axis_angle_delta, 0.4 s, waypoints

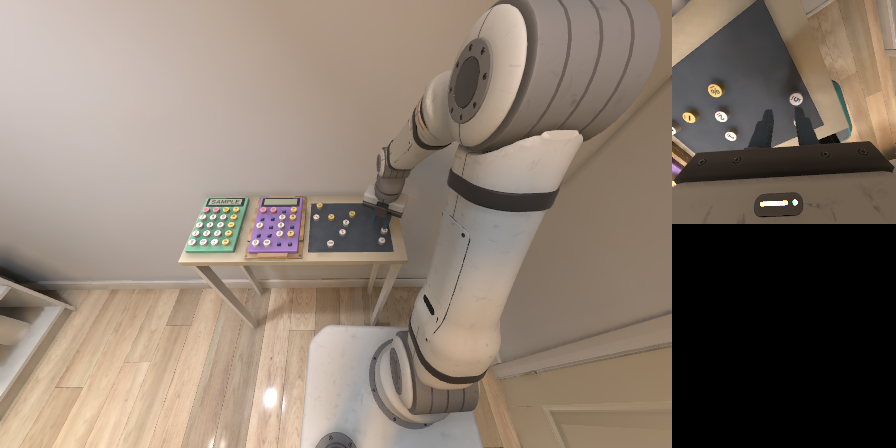R 456 35 54, 1 1 -100, -37 -93 -1, 28. Camera -2 152 628, 62 2 -79, 3 -100 0

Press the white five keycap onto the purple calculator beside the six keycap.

position: 0.2 -2.2 -1.5; rotation: -1.00 -0.05 0.05 0.5
